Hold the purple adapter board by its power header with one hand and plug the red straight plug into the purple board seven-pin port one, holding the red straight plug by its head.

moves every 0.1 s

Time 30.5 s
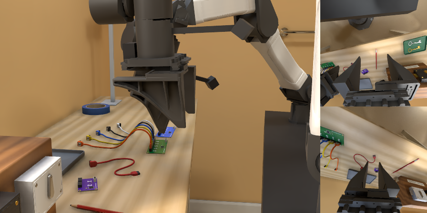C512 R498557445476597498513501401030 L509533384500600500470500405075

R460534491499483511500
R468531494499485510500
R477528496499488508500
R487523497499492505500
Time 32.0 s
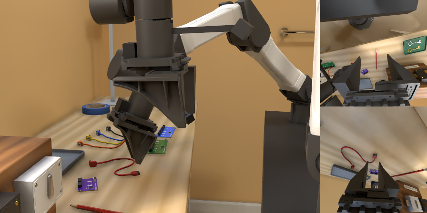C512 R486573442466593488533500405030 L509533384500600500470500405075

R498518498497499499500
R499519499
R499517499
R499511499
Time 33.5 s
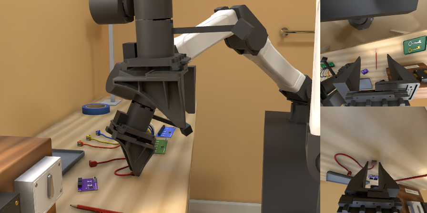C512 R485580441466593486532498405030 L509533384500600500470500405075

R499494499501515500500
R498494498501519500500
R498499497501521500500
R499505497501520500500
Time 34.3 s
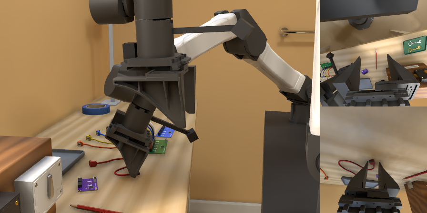C512 R484580440463593499499499400030 L509533384500600500470500405075

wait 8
R500496500500496500500
R500489500500491500500
R502484500499485500500
R504485501499482501500
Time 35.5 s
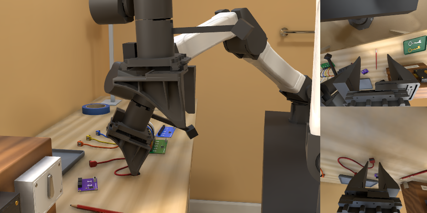C512 R484577440464593496508499400030 L509533384500600500470500405075

R505493501498480501500
R504501501498481501500
R502505500499487500500
R501507500
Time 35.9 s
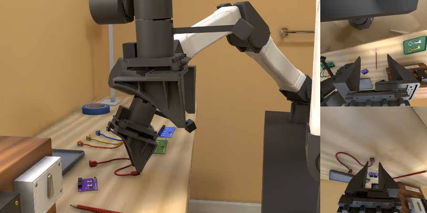C512 R486577441466593487530497405030 L509533384500600500470500405075

R500505500
hold
hold
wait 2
R496500502500498500500
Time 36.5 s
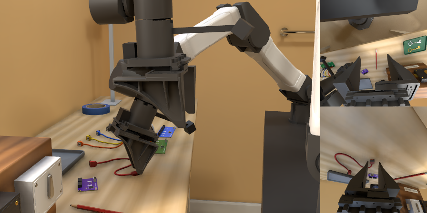C512 R487578441466593486531498405030 L509533384500600500470500405075

R492500503500497499500
R493504503
R497509501
R500510501
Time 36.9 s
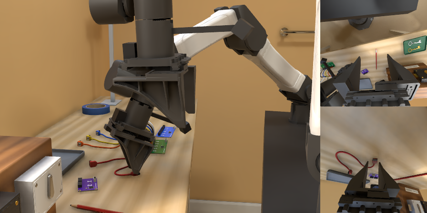C512 R484579442467593486533497406030 L509533384500600500470500405075

R499506500499500500471
hold
hold
hold
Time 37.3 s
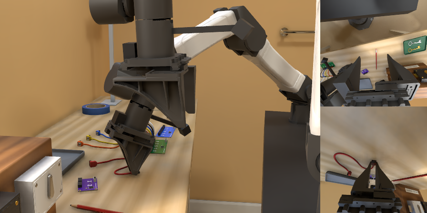C512 R484580441467593485533497406013 L509533384500600500470500405075

L499500501500499500460
R502497500500502500500 L494501505500493500460
R505491500501507500500 L488503511501485501460
R507487501501517500500 L482505517501478501480
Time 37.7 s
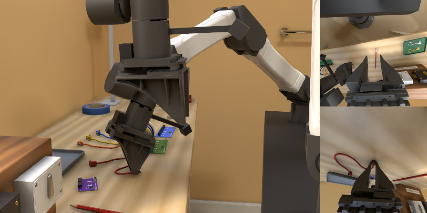C512 R485579441466593486530497405013 L507534385499600500478500402028

R510486501502527500500 L477506522501472501500
R516488500502535500500 L470507527501467501500
R523490501503541500500 L465508531501462502500
R528492502503544500500 L462510535501458502500
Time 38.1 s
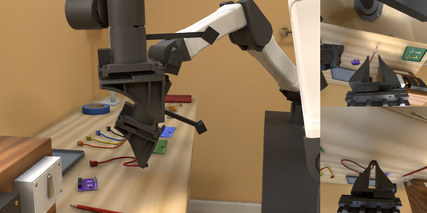C512 R490575441464593503489499401013 L497536395497600501519501402025

R531496502503546500500 L461512537502454502500
R531500502503545500500 L462514536502454501500
R522502501502531500500 L474510524501469501500
R511500501501516500500 L487506512500485500500
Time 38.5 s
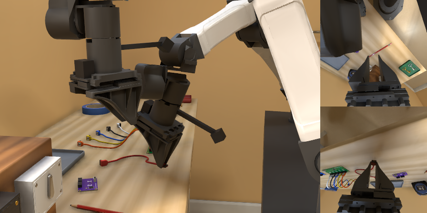C512 R501574442472593524440502420013 L484541407495600501567504425025

hold
hold
hold
hold
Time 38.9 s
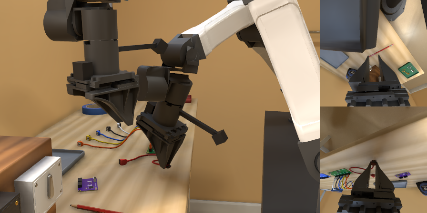C512 R502575442473593525437502423013 L483541408495600501569504428025

hold
hold
hold
hold
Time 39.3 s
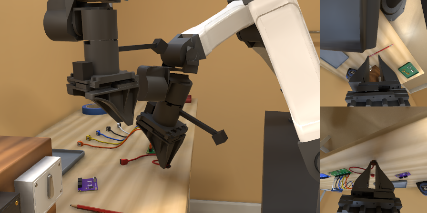C512 R502575442473593525437502423013 L483541408495600501569504428025

hold
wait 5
R501500502501505501500 L494499500499496500500
R503501502501510501500 L488499501500491501500
R506503504501516500500 L482500504500486501500
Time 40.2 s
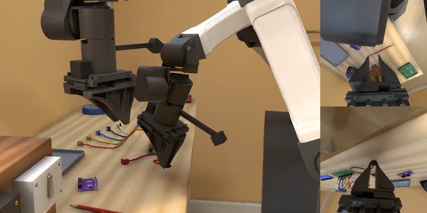C512 R502575442474593527431502428013 L480541409495600501574504433025

R508505504502519500500 L478504508500483500500
R509508504502522500500 L475510514500479500500
R508509503502521500500 L475516519500477500500
R505509502502515500500 L476523523500475500500
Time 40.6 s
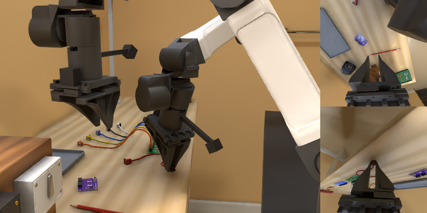C512 R505577443483592534414503448013 L471545415494600500589505455025

R502508501501508500500 L479529526501475501500
L482534527501476501500
L485537525501478500500
R501502500501501500500 L490538520500486500500
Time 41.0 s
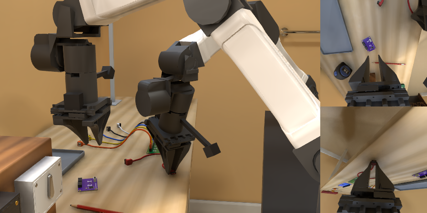C512 R505579443484592535412503452013 L465557424494600500598506483025

L493537516
L497533511
L499527507
R500501501 L500517503
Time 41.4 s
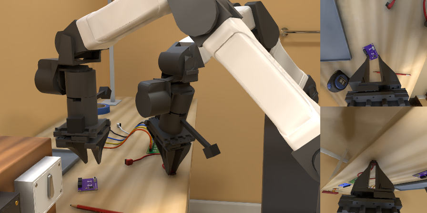C512 R505579443484592536412503452013 L464568428494600499599506485025

hold
L500503500500499500500
hold
hold
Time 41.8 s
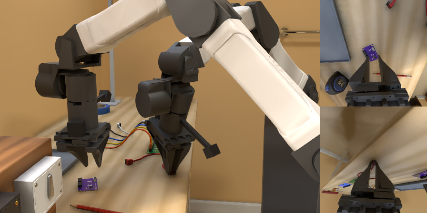C512 R505579443484592536412503452013 L464569428494600499599506486025

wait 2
R500500502501506500500 L500504502
R499499503501511501500 L501508503502499500500
R500499502501516501500 L501515504503499500500
R500499501501517500500 L502520504504499500500
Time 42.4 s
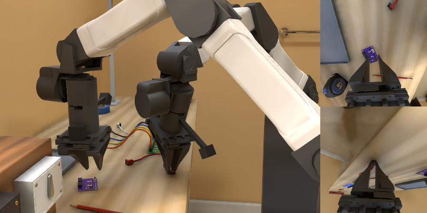C512 R505578443488592538407503463013 L464572429494600501599506486025

R501500501501516500500 L501521503
R501500501501512500510 L502519503502500500500
R501501501500507500504 L501513501
R501501500499503499500
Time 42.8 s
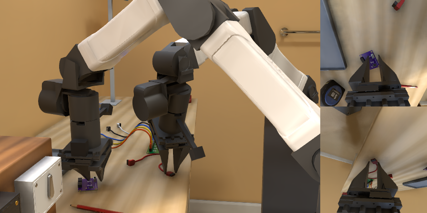C512 R505578444493591540402502478021 L465578430493600504599507487025

R501501500496501498500
R500500499492501497497
R500499499487501496500
R500499499483500496492
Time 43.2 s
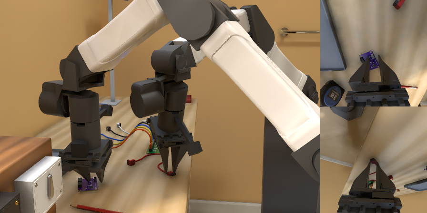C512 R505578444497595532402503479017 L465579430493600504599507487025

R500499499480500495492
R500499498478500495500
R500499498476501494500
R499500498475501494500
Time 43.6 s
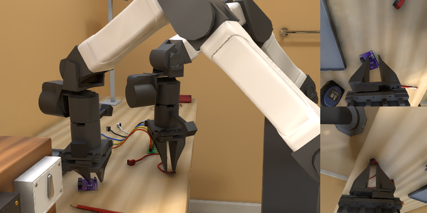C512 R505578443503600505402504479016 L465579430493600504599507487025

R499501498475501494500
R498502499476501495500
R498503500478500496500
R497504500480500497500
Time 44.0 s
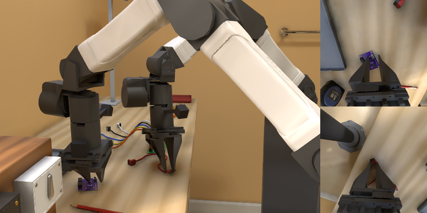C512 R505578442511596473402506479016 L465579430493600504599507487025

R497505500485500497500
R498506500489501498500
R498506500493500500500
hold
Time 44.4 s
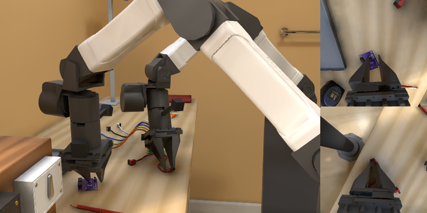C512 R505578442514589457402506479016 L465579430493600504599507487025

hold
hold
hold
R498501501501500501513
R498497503 L500502501500500499474
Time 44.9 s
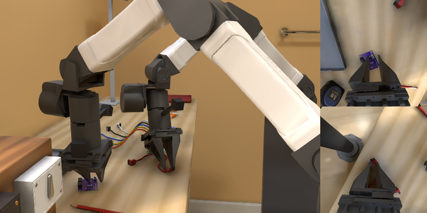C512 R505578442515589456402506479027 L465579430493600504599507487025

R498497503501500501500
hold
R498498501
L503502499500501499500
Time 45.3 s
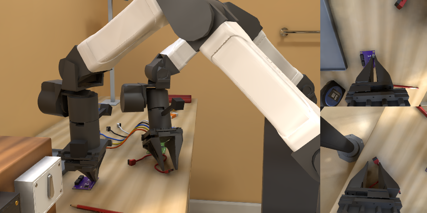C512 R505577443515589456402506479029 L464578430493600504599507487004

R498496502 L503501499499506499500
R499493502 L505500498498513499500
R499491501 L506500496498521499500
R499490501 L507500495498528499500
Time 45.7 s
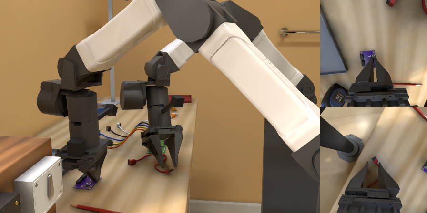C512 R504575443514589456402505479029 L465578429494600503596506472004

R499492501 L510500492498533499500
R500494501 L513500489497537499500
R500496501 L517501487497540498500
R499497502 L518502486497541498500
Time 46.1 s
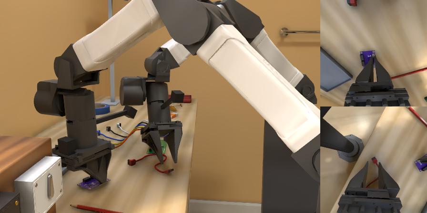C512 R504573443514589456402505479029 L470578426497600502574504432004

L518502486497542498500
R500498501 L517503487497540498500
L513502490497536498500
L510502493498533499500
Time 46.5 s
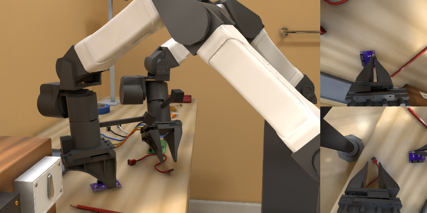C512 R504573443514589456402505479029 L476579422499600499531500405004

L506502496498527499500
L503502498498521499500
L502501499499513499500
hold
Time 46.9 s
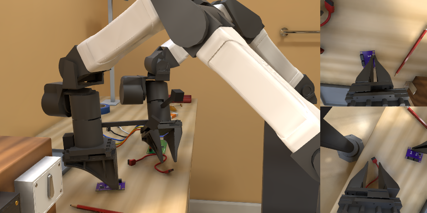C512 R504573443514589456402505479029 L477579420499600497503497400004

L501502501
L501502501
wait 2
R499500501500495501478
R499500501500488502500
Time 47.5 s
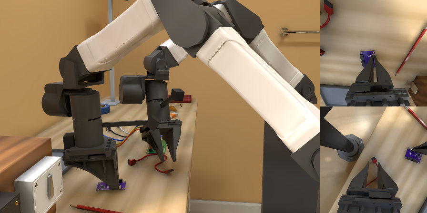C512 R504572443515589456403504475014 L477579420499600497502497400004

R500502499499481503500
R502504499498477503500
R503504499498475504500
R504504498498475504500
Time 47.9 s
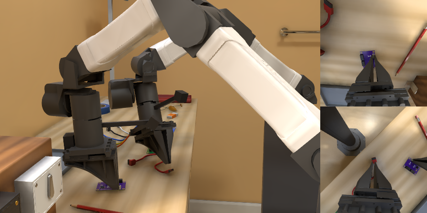C512 R504573442523588460414499448005 L477579420499600497502497400004

R503503498498478503500
R503504499498482502500
R502506500
R500508500499495502500
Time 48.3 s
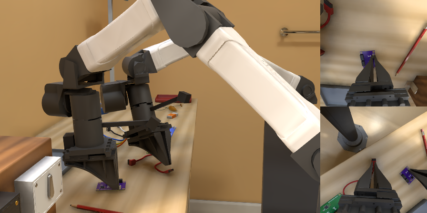C512 R505574441529588462426495433005 L477579420499600497502497400004

R500511500
R502511500501499500500
R501508499
R501507499
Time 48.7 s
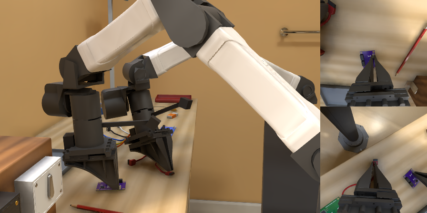C512 R505576441529588463427495432005 L477579420499600497502497400004

R501506500
R501505501501500500521
R501503501
R499500500
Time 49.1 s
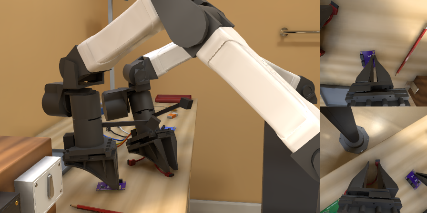C512 R506576441530588462427496432026 L477579420499600497502497400004

R497499501
R496499501
R495501502
R496504502
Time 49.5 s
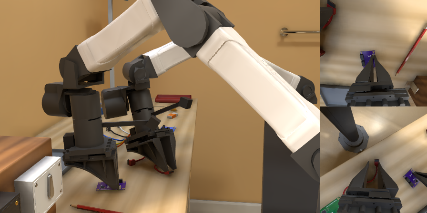C512 R505576441529588463427495432026 L477579420499600497502497400004

R498508501
R499510502
R499508502
R500508502
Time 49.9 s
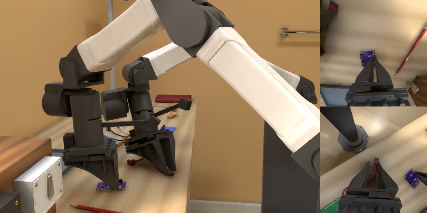C512 R505577441529588462426495433026 L477579420499600497502497400004

hold
R499508503
hold
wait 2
R498501504502500501500
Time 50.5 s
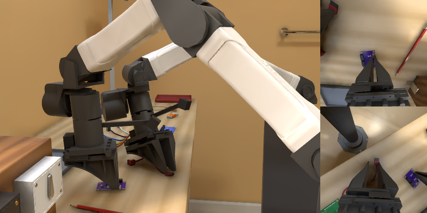C512 R505577441529587461426495433026 L477579420499600497502497400004

R499495504501500501500
R501494501
R503495498502499502500
R504499498502499502500
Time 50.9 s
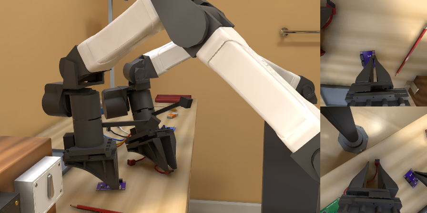C512 R506576441529588462426495433026 L477579420499600497502497400004

R504502497
R502505498
R501506500
R500506500
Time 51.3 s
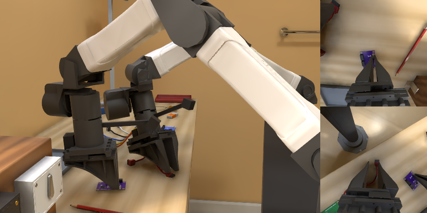C512 R507577440528588461427494432026 L477579420499600497502497400004

hold
R499501501
R499496501
R495496500
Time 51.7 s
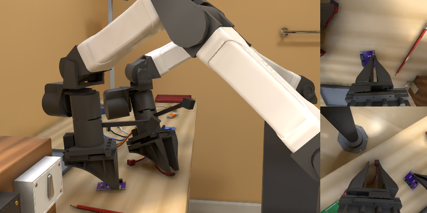C512 R507576440529588462427494432026 L477579420499600497502497400004

R492497500
R491501500
R493505500
R495509500
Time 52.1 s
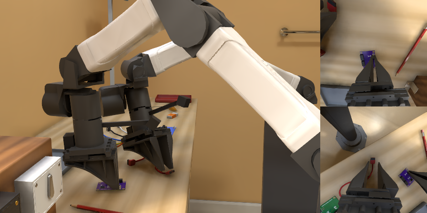C512 R504576440528588462427494432026 L477579420499600497502497400004

R497511501
R499510502
R501509502
hold
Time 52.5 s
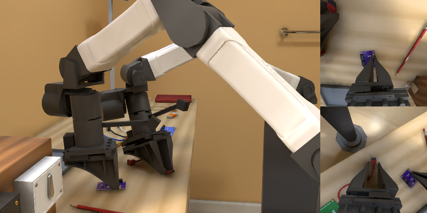C512 R503577439528588460426493433026 L477579420499600497502497400004

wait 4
R500501503503499502500
R500496503505498504496
R500495503508497505500
R500495501509496506500
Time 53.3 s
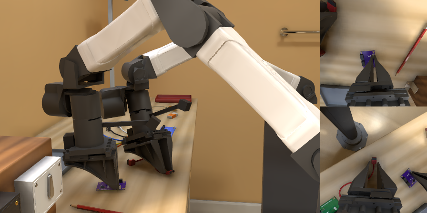C512 R503577440526590465428494431021 L477579420499600497502497400004

R501497500508496506500
R501498500506497504500
R501500500
hold
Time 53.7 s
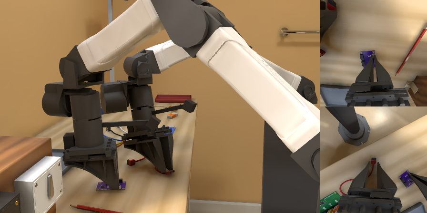C512 R504576440522594473431495428021 L477579420499600497502497400004

hold
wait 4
R502500500
R503499499
R502499499
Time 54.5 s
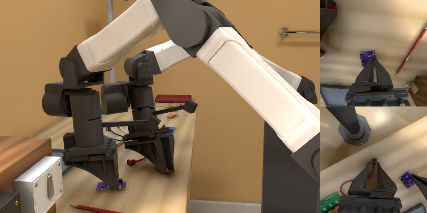C512 R504576439522594473431495428021 L477579420499600497502497400004

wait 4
R499498500
hold
R499497500
hold
hold
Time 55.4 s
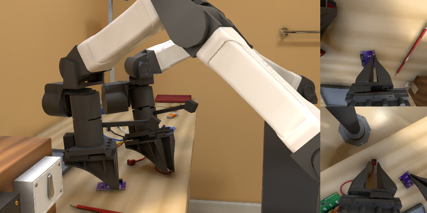C512 R505576439522594473431496427021 L477579420499600497502497400004

hold
R499498500501501501497
hold
R500499500500500501497
R500500500500500500500
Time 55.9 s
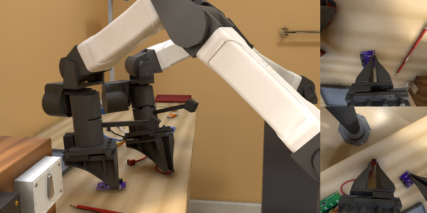C512 R504576439522594473431495428016 L477579420499600497502497400004

R500500500500500500497
hold
R500500500
hold
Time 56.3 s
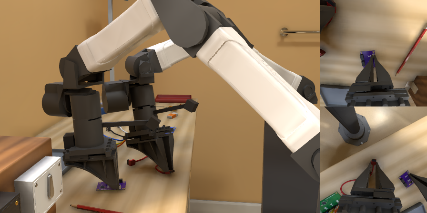C512 R505576439522594473431495428014 L477579420499600497502497400004

hold
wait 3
R499499502501503499500
R498499503501508497500
R499499503501514494500
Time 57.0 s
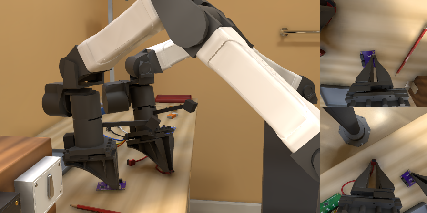C512 R504576440522594473426498432014 L477579420499600497502497400004

R499498503500518492500
R499498502499520491500
R498498501497521491500
R498499500495518492500
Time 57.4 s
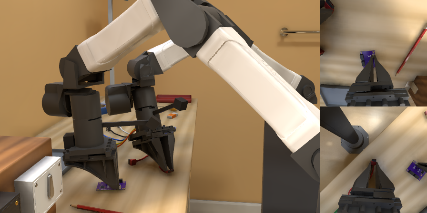C512 R504576441525590465412506453014 L477579420499600497502497400004

R498499499495514494500
R499501499496509497500
R500502498
R501503496
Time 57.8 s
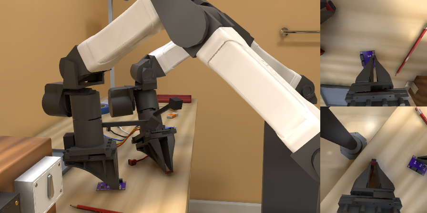C512 R504577440525588459408507461014 L477579420500600497502497400004

R501504496
R501506496
R501507495
R501508495
